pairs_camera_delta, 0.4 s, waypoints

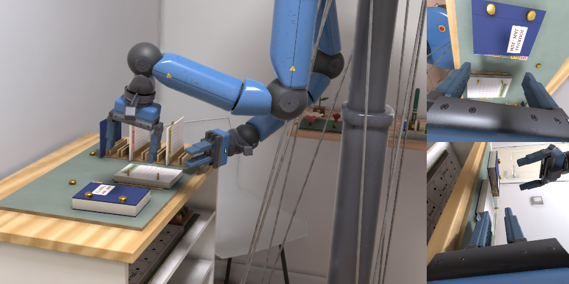R -60 41 1648, -70 24 -67, 8 -91 -41, 27. L -189 18 1439, -18 88 44, -94 -29 18, 94. Base. Camera 1412, 4 -96 -27

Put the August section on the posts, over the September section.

R: position x=+32 y=-75 z=+28 rotation rx=+18.8 ry=-17.1 rz=+5.4 grip=-9 | L: position x=+0 y=+0 z=+0 | base forward=+0 left=+0 turn_left=+0.0
